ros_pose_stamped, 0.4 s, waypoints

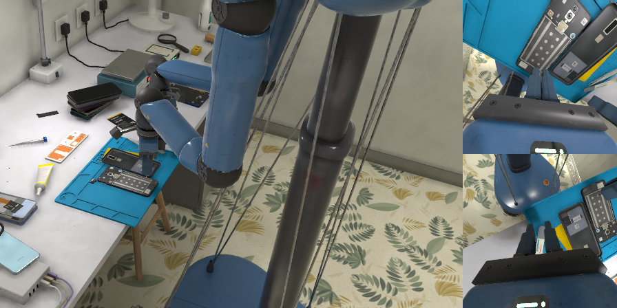R 349 -146 50, -34 33 -88, 25 93 26, 22. L 335 23 59, 0 0 -100, 42 -91 0, 7. Base. Camera -130 1092 989, 17 -79 -59, -94 -30 13
right_pose: {position: {x: 0.3492, y: -0.1456, z: 0.0505}, orientation: {x: -0.100, y: -0.964, z: -0.154, w: 0.192}}
right_gripper: {position: 0.0218}
left_pose: {position: {x: 0.3351, y: 0.0227, z: 0.0588}, orientation: {x: 0.976, y: 0.217, z: 0.000, w: 0.001}}
left_gripper: {position: 0.0065}
base: {forward: 0.0000, left: 0.0000, turn_left: 0.000}

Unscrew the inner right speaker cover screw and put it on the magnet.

right_pose: {position: {x: 0.3490, y: -0.1456, z: 0.0503}, orientation: {x: -0.100, y: -0.964, z: -0.154, w: 0.192}}
left_pose: {position: {x: 0.3148, y: 0.0141, z: 0.0568}, orientation: {x: 0.988, y: -0.152, z: 0.000, w: 0.000}}
left_gripper: {position: 0.0005}
base: {forward: 0.0000, left: 0.0001, turn_left: 0.000}
